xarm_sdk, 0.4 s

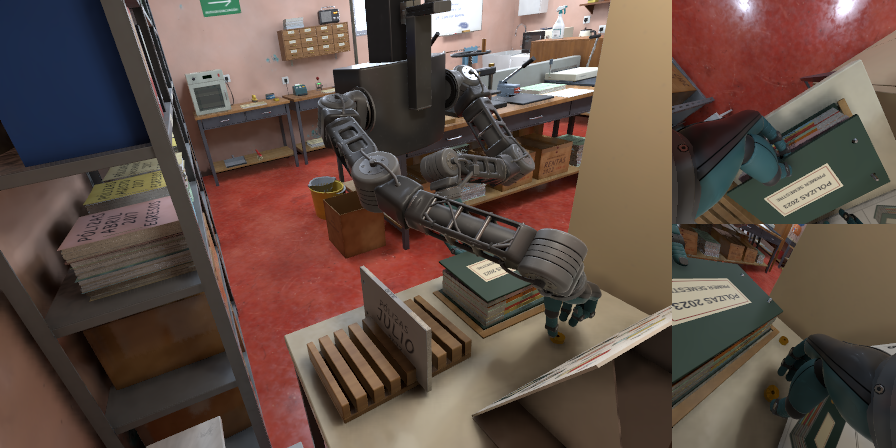R 670 -200 44, 0 0 -100, -1 100 0, 36, tips 15 21 125, 23 72 125, 6 72 125, -10 40 66. L 444 -151 83, 90 -15 -42, 42 1 91, 0, tips 12 -38 124, 23 -51 125, 2 -52 126, -13 -53 124. Base. Camera 918 -785 569, -78 43 -45, 54 83 -12
right.set_servo_cartesian([669.9, -200.5, 44.4, -179.7, 0.1, -179.7])
right.set_gripper_position(316)
right.move_thumb(14.7, 21.4, 124.6)
right.move_index(23.5, 71.8, 124.9)
right.move_middle(6.1, 72.3, 125.4)
right.move_ring(-10.0, 40.3, 65.7)
left.set_servo_cartesian([444.3, -151.3, 83.4, 114.7, 3.9, 82.5])
left.set_gripper_position(0)
left.move_thumb(12.5, -37.7, 123.6)
left.move_index(22.6, -51.4, 124.6)
left.move_middle(2.4, -51.9, 125.5)
left.move_ring(-13.1, -52.9, 123.9)
base.move(0.0, 0.0, 0.0)

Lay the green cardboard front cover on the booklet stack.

right.set_servo_cartesian([669.7, -200.7, 42.3, -179.7, 0.1, -179.7])
right.set_gripper_position(315)
right.move_thumb(14.7, 21.5, 124.6)
right.move_index(23.7, 72.5, 125.3)
right.move_middle(6.9, 71.9, 125.4)
right.move_ring(-10.0, 40.6, 65.1)
left.set_servo_cartesian([445.1, -151.3, 83.7, 115.6, 4.0, 82.6])
left.move_thumb(12.2, -46.8, 120.0)
left.move_index(20.3, -46.2, 122.3)
left.move_middle(3.8, -47.9, 123.6)
left.move_ring(-12.2, -49.9, 122.4)
base.move(0.0, 0.1, 0.0)
